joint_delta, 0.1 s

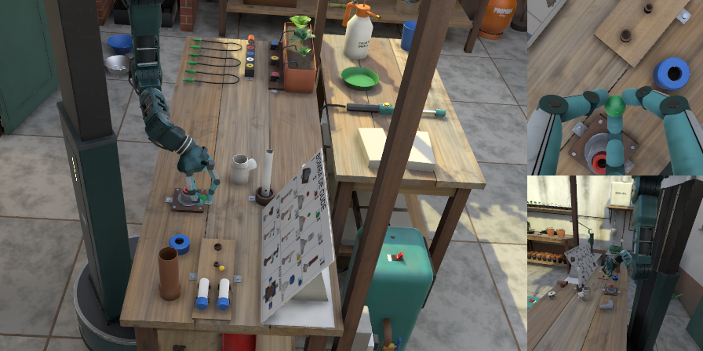R joints 103 -23 117 50 -72 82, 121 -277 106, 4 -42 -91, -94 29 -18, 20, tips 0 -18 152, 15 9 152, -17 10 152. Torso joints 792. Base. Camera -384 -1398 1253, 41 64 -65, 87 -48 7

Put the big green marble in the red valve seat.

R497504542441298532485t500509496i488493493m512493494 B500500500
